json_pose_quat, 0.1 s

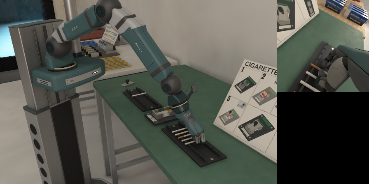R 694 106 27, -12 38 -92, 86 -43 -29, 4, tips 17 33 106, 18 61 108, 6 44 74. Base. Camera 1107 -672 590, -61 69 -38, 76 64 -6
{"arm": {"position": [0.694, 0.106, 0.027], "rotation": [0.199, -0.844, -0.496, -0.048], "gripper": 0.004, "thumb": [0.017, 0.033, 0.106], "index": [0.018, 0.061, 0.108], "middle": [0.006, 0.044, 0.074]}, "base": [0.000, 0.000, 0.000]}

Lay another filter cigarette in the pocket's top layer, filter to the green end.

{"arm": {"position": [0.694, 0.106, 0.018]}}
